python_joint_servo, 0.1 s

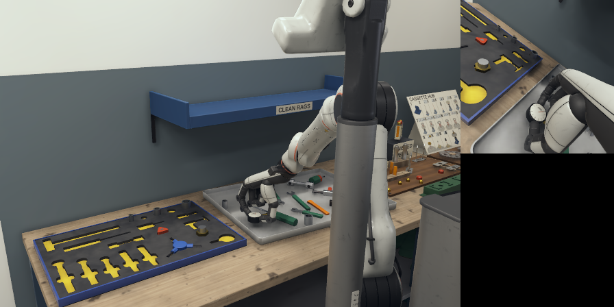R joints 17 5 118 36 44 -79, 592 -29 842, -2 13 -99, 94 33 3, 23, tips 23 35 155, 24 95 156, 9 63 89, -14 59 80, -31 59 73. Torso joints 344. Base. Camera -508 545 1436, 87 -39 -29, -41 -91 -1
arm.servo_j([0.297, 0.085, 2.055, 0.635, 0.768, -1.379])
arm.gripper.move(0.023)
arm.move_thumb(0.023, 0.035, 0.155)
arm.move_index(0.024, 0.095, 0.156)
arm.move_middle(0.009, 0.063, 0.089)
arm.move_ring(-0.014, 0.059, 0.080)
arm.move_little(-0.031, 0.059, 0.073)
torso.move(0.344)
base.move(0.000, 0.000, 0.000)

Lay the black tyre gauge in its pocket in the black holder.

arm.servo_j([0.294, 0.076, 2.057, 0.626, 0.762, -1.353])
arm.gripper.move(0.008)
arm.move_thumb(0.024, 0.042, 0.152)
arm.move_index(0.025, 0.088, 0.154)
arm.move_middle(0.009, 0.064, 0.089)
arm.move_ring(-0.015, 0.060, 0.079)
arm.move_little(-0.030, 0.059, 0.072)
